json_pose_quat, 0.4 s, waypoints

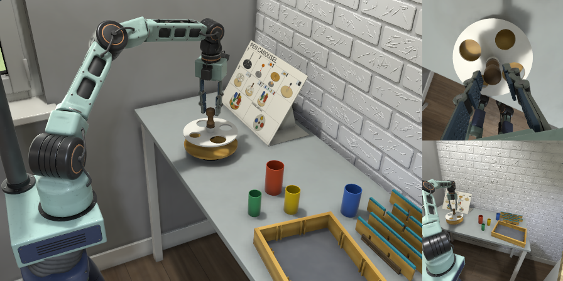R 576 298 184, 0 0 -100, 70 -71 0, 40. Base. Camera -19 -1025 958, 35 77 -53, 91 -41 0
{"arm": {"position": [0.576, 0.298, 0.184], "rotation": [0.002, -0.925, -0.379, 0.002], "gripper": 0.040}, "base": [0.000, 0.000, 0.000]}

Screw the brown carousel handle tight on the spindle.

{"arm": {"position": [0.574, 0.299, 0.184], "rotation": [0.000, -0.696, -0.718, 0.002]}}
